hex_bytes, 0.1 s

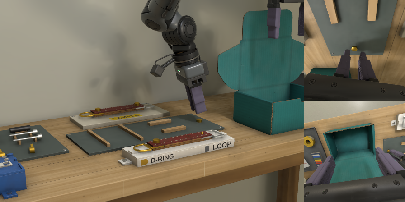R 340 121 1155, 0 100 0, -86 0 -51, 94. L 120 316 1171, 25 97 7, -25 0 97, 22. Base. Camera 358, 0 25 97, 100 0 0

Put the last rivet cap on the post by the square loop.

80080080080080080000080380080B800800800C41800800800
